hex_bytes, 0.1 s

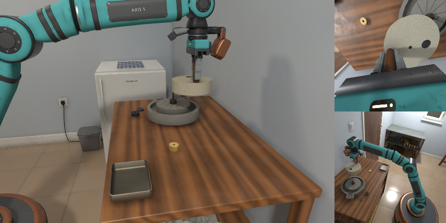R 100 167 771, 1 100 -3, -18 3 98, 25. Camera 1185, 0 37 93, 100 1 0

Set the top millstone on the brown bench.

7A872989F800800800FFE
